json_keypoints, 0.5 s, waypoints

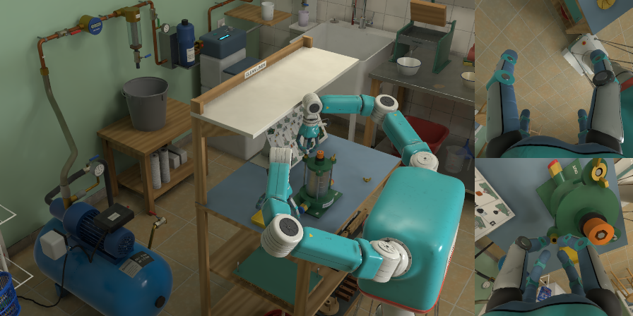R 522 -341 239, 4 0 -100, -10 99 -1, 20, tips 0 -17 123, 16 0 123, 0 17 123, -17 0 123. L 417 179 312, 0 0 -100, 0 -100 0, 126, tips 0 73 123, 73 0 123, 0 -73 123, -73 0 123. Base. Camera -156 1532 1486, 39 -74 -55, -88 -47 0
{"right": {"points": [517.4, -340.9, 358.9, 523.9, -361.2, 239.1, 519.9, -321.2, 238.8], "thumb": [0.0, -16.9, 123.3], "index": [16.0, 0.0, 123.3], "middle": [0.0, 16.7, 122.8], "ring": [-16.6, 0.0, 123.1]}, "left": {"points": [416.9, 179.1, 432.4, 416.8, 106.1, 312.3, 416.9, 252.2, 312.4], "thumb": [0.0, 72.7, 123.1], "index": [72.8, 0.0, 123.1], "middle": [0.0, -72.8, 123.1], "ring": [-72.8, 0.0, 123.1]}, "base": [0.0, 0.0, 0.000]}

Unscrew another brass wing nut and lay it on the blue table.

{"right": {"points": [516.8, -340.3, 334.1, 519.9, -360.6, 214.2, 523.1, -320.7, 214.3], "thumb": [0.0, -17.0, 123.4], "index": [16.6, 0.0, 122.7], "middle": [0.0, 16.8, 122.8], "ring": [-16.1, 0.0, 123.8]}, "left": {"points": [416.9, 179.2, 431.9, 416.9, 106.1, 311.9, 416.9, 252.2, 312.0]}, "base": [-0.2, 0.0, 0.000]}
